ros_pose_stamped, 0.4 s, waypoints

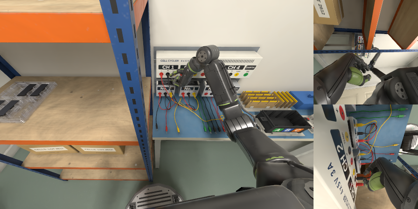R 611 -173 232, 70 62 -35, -31 -18 -93, 1, tips 8 38 122, 15 63 126, 7 44 65, -10 42 58, -21 40 52. L 70 213 47, -6 -75 66, -96 22 15, 10, tips 15 -34 125, 21 -59 126, 4 -59 126, -13 -60 122, -28 -62 109. Base. Head -9 49. Camera 98 -11 610, 65 -10 -75, -15 -99 0
right_pose: {position: {x: 0.6108, y: -0.1734, z: 0.2320}, orientation: {x: -0.738, y: 0.363, z: -0.216, w: 0.526}}
right_gripper: {position: 0.0010}
right_thumb: {thumb_x: 0.0081, thumb_y: 0.0377, thumb_z: 0.1222}
right_index: {index_x: 0.0153, index_y: 0.0633, index_z: 0.1260}
right_middle: {middle_x: 0.0067, middle_y: 0.0440, middle_z: 0.0652}
right_ring: {ring_x: -0.0100, ring_y: 0.0424, ring_z: 0.0575}
right_little: {little_x: -0.0215, little_y: 0.0405, little_z: 0.0521}
left_pose: {position: {x: 0.0705, y: 0.2126, z: 0.0474}, orientation: {x: 0.307, y: -0.271, z: 0.546, w: 0.731}}
left_gripper: {position: 0.0100}
left_thumb: {thumb_x: 0.0151, thumb_y: -0.0341, thumb_z: 0.1246}
left_index: {index_x: 0.0210, index_y: -0.0589, index_z: 0.1256}
left_middle: {middle_x: 0.0041, middle_y: -0.0593, middle_z: 0.1256}
left_ring: {ring_x: -0.0125, ring_y: -0.0603, ring_z: 0.1218}
left_little: {little_x: -0.0276, little_y: -0.0618, little_z: 0.1094}
base: {forward: 0.0000, left: 0.0000, turn_left: 0.000}
head: {pan: -0.149, tilt: 0.848}

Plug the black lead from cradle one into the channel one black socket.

right_pose: {position: {x: 0.5833, y: -0.1730, z: 0.2368}, orientation: {x: -0.887, y: 0.127, z: -0.126, w: 0.425}}
right_gripper: {position: 0.0024}
right_thumb: {thumb_x: 0.0137, thumb_y: 0.0342, thumb_z: 0.1238}
right_index: {index_x: 0.0153, index_y: 0.0611, index_z: 0.1255}
right_middle: {middle_x: 0.0067, middle_y: 0.0417, middle_z: 0.0707}
right_ring: {ring_x: -0.0099, ring_y: 0.0397, ring_z: 0.0636}
right_little: {little_x: -0.0215, little_y: 0.0391, little_z: 0.0566}
left_pose: {position: {x: 0.0707, y: 0.2122, z: 0.0475}, orientation: {x: 0.307, y: -0.271, z: 0.546, w: 0.731}}
left_gripper: {position: 0.0098}
left_thumb: {thumb_x: 0.0152, thumb_y: -0.0342, thumb_z: 0.1246}
left_middle: {middle_x: 0.0041, middle_y: -0.0593, middle_z: 0.1257}
left_ring: {ring_x: -0.0125, ring_y: -0.0602, ring_z: 0.1219}
left_little: {little_x: -0.0275, little_y: -0.0614, little_z: 0.1094}
